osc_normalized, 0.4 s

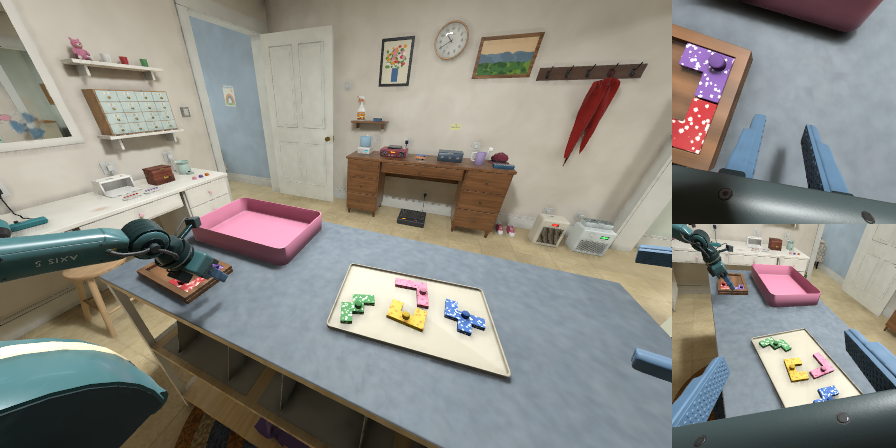R 363 -176 324, 39 88 -28, 88 -28 38, 110. L 404 510 82, 52 2 -86, 4 -100 0, 35. Base. Camera 113 36 487, 80 35 -48, 40 -92 0

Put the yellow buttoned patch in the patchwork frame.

[0.000, 0.000, 0.000, 0.000, 0.000, 0.000, -1.00, 0.122, -0.594, 0.003, -0.006, 0.004, -0.299, 0.36, 0.000, 0.000, 0.000]
